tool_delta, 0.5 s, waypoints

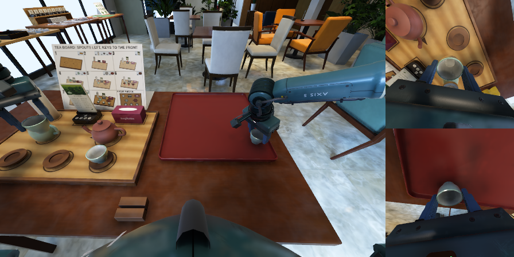R 249 386 380, 30 94 17, -49 1 87, 56. L -474 278 329, 0 100 1, -73 1 -69, 56. Base. Head 0 43. Camera 1177, 0 68 73, 100 0 0

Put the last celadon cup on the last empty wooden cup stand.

R501500499500500500490 L457601535500500500490 B500500499 E499499
